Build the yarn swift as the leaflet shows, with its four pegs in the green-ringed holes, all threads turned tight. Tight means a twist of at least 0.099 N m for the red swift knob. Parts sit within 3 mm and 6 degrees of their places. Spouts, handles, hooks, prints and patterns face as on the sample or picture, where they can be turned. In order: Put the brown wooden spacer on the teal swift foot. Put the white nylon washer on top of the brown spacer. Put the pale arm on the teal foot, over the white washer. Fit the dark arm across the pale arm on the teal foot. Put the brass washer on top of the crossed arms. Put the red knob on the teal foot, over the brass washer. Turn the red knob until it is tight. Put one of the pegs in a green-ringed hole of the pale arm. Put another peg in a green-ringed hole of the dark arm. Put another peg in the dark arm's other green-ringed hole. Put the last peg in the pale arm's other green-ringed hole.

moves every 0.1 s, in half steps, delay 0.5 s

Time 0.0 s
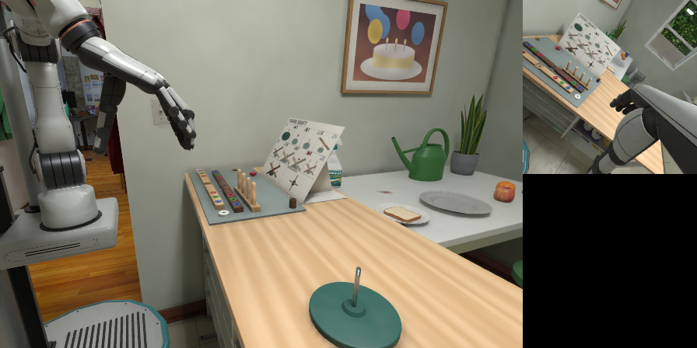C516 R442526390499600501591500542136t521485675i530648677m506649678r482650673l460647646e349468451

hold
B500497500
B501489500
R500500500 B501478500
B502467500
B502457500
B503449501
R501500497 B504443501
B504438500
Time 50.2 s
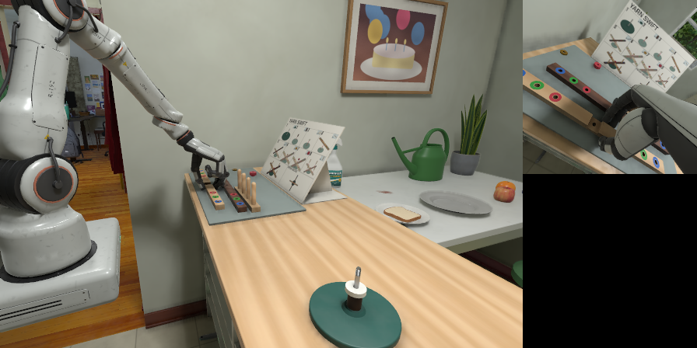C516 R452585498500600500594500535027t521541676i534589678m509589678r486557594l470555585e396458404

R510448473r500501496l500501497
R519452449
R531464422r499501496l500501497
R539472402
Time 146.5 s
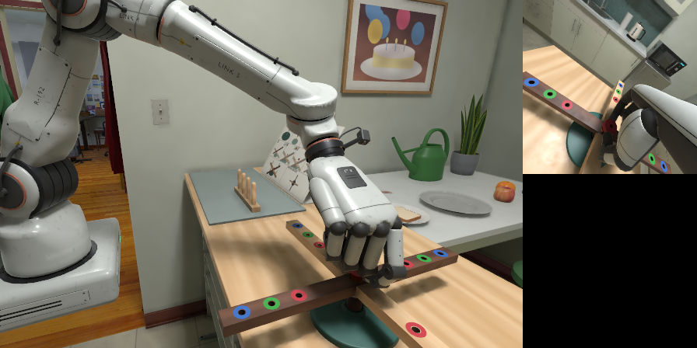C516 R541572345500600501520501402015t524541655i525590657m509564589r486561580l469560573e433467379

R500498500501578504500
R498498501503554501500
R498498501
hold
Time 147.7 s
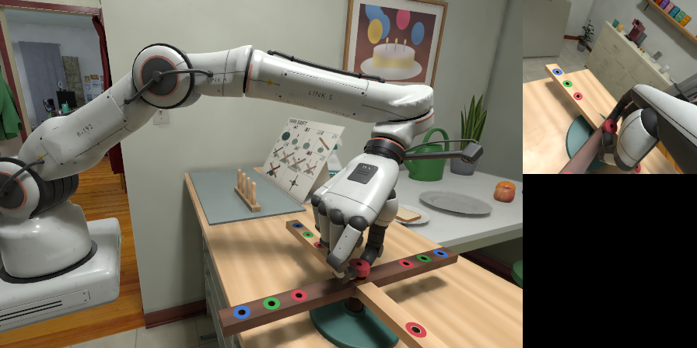C516 R541572346499600500423499436015t524541654i525590657m509564589r486561580l469560573e461494376

Ri500501500
R497498499500494500500t500498500i500502500
R497498499500466500500t500498500i500502500
R497498499500438500500t500497500i500503500
R496496499499424498500t500495500i499506499m500498506r500499502l501497503
R496496501499418498500m500497510r500497509l500498504
R496496501499412498500t500499500m500498512r500499507l501497508
R497496499499408498500m500500509r500499504l501499505
R497496499501408497500m500501506r500500503
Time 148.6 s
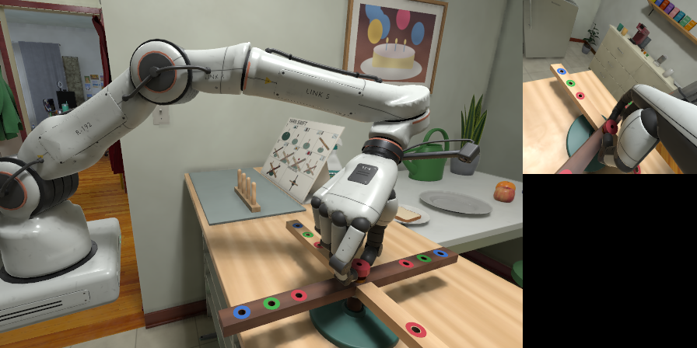C516 R541572346499600500436499423018t523539655i525592657m509564589r486561580l469560573e456487378

R497496499501408497500l500500502
R497496499501406497500m500500502r500500503l500500502
R497496499499418498500r500500503l500500502
R497496499501436496500r500500503l501500502
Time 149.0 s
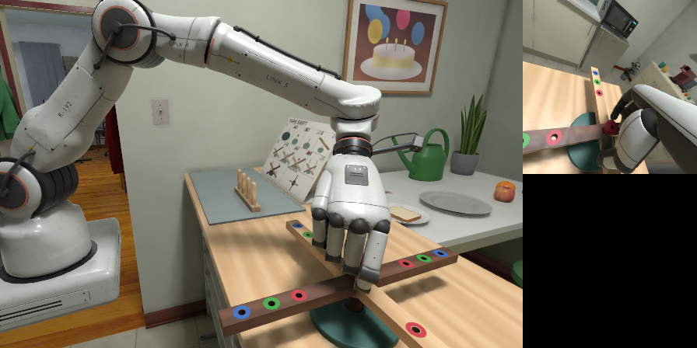C516 R541572345499600500494500400024t523535655i524598656m509561600r486559587l469557579e439471379

R498498501501448497500l501500502
R498498501501452497500r500499502
R497498499501456497500l500499501
R497496499501460497500
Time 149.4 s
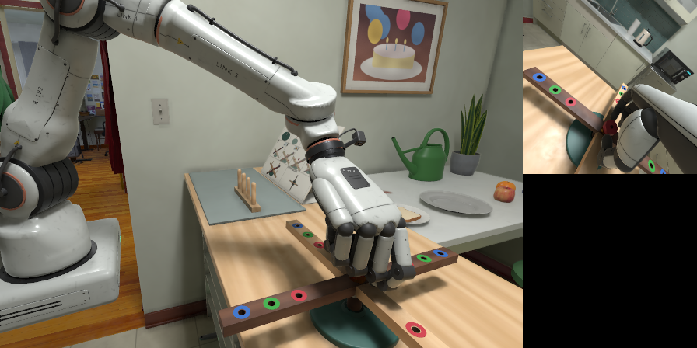C516 R541572345498600500560501420023t523535655i524598656m509562605r486558590l469556582e424462376

R499498498502466499500
R499498498502468499500
R500498500502468499500
R498500501502468499500
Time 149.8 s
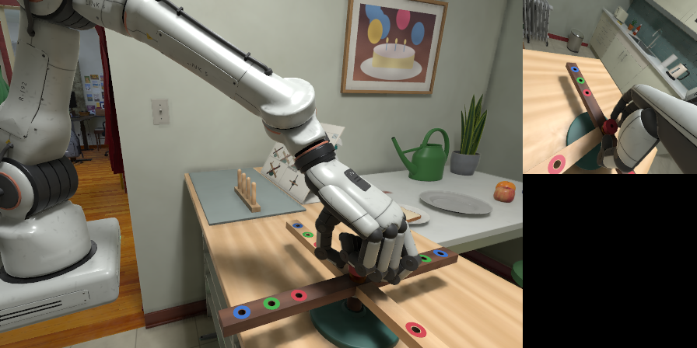C516 R541572346499600500586501449023t523535655i524598656m509562605r486558593l470556584e419460374

R498500501502466499500
R500498500502464499500
R500498500502462499500
R500498500502460499500
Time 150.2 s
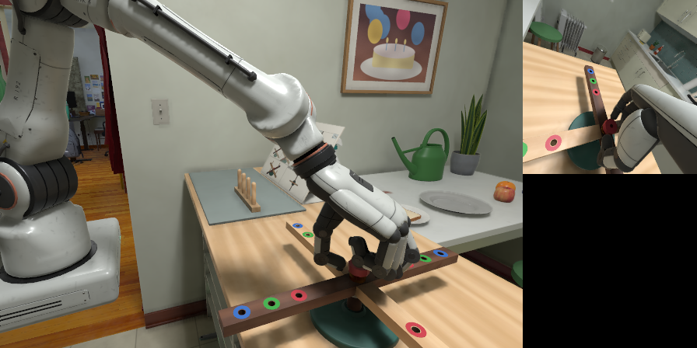C516 R541572345499600499596501474023t523535655i524598656m509562605r486557593l469555584e419461371

R500498500504460499500
R500498500504460499500
R501498502502450499500
R499498503502436499500
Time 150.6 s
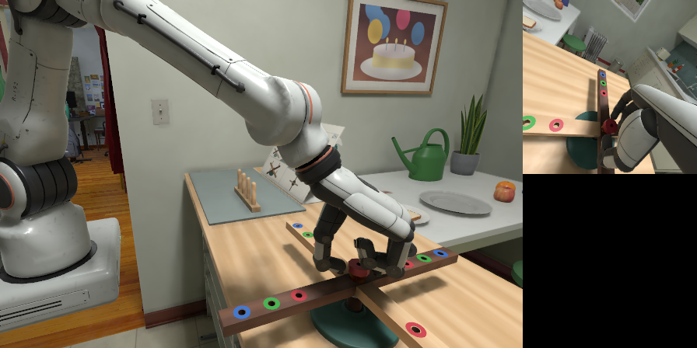C516 R541572345499600499600501499023t523535655i524598656m509562605r486557593l469555584e421462368

R499500503503426501500
R501500502503420501500
R501500502503414501500
R498500501503414501500
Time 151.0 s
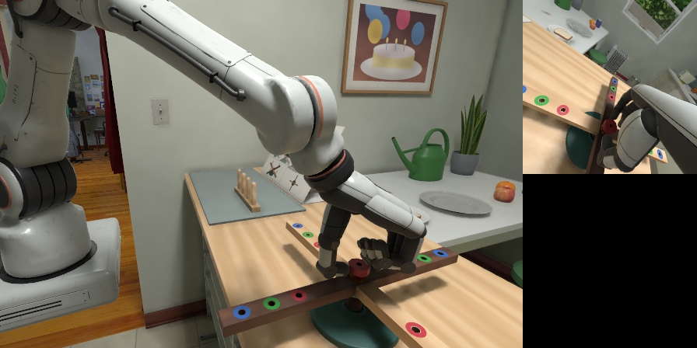C516 R542572345500600499595501530023t523535655i524598656m509562605r486557593l469555584e425464364

R497500503501414504500
R497500503501428504500t501505500i501496500
R497500503501462504500
R496500501i501495500
